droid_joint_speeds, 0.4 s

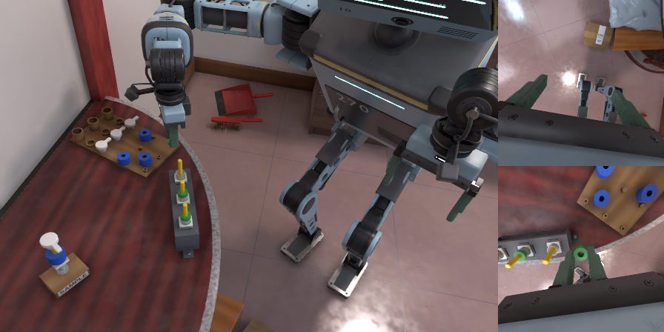R joints 117 71 -78 119 87 -93 81, 462 -352 140, 0 0 -100, -54 -84 0, 23. L joints 151 53 -83 131 117 -99 81, 380 206 297, 0 0 -100, 0 -100 0, 110. Torso joints 209. Base. Camera 961 229 805, -59 -40 -70, -63 77 9

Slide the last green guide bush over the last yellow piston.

[0.07, -0.44, 0.06, -0.17, 0.02, -0.16, 0.26, 0.92, 0.00, 0.00, 0.00, 0.00, 0.00, 0.00, 0.00, 0.00, 0.000, 0.000, 0.000, 0.000]
